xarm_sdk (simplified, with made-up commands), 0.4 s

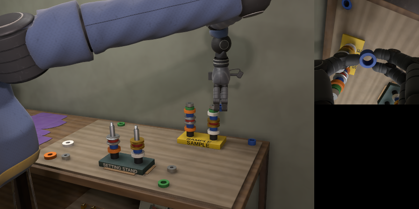R 787 -551 200, 1 0 -100, -98 -18 -1, 23, tips 0 -23 158, 15 23 160, -15 22 160. Base. Camera -484 -818 612, 88 38 -29, 38 -92 -5
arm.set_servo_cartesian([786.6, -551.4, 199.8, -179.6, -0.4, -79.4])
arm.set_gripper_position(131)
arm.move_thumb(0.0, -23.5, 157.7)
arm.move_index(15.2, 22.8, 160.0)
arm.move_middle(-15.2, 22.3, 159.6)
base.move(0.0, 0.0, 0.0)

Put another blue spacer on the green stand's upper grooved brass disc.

arm.set_servo_cartesian([725.7, -481.5, 246.4, -180.2, 0.1, -79.2])
arm.set_gripper_position(47)
arm.move_thumb(0.0, -13.5, 153.6)
arm.move_index(15.2, 12.8, 155.0)
arm.move_middle(-15.2, 13.3, 155.6)
